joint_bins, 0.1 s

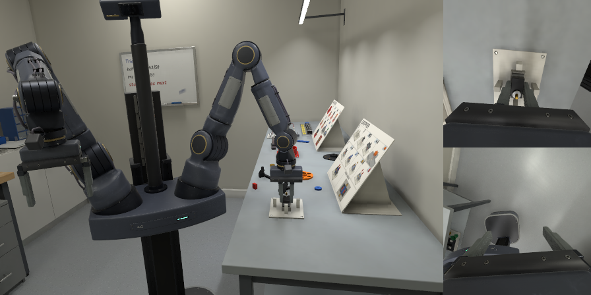R joints -10 4 -2 106 -20 74 14, 375 -239 258, 0 0 -100, 0 -100 0, 110. L joints 33 10 -27 130 -16 25 -76, 195 441 43, -1 1 -100, -51 -86 0, 24. Torso joints 498. Base. Camera 1104 -82 511, -92 29 -25, 32 95 -6

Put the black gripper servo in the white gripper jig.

128 128 128 128 128 128 128 255 129 130 128 128 129 126 127 3 128 128 128 128
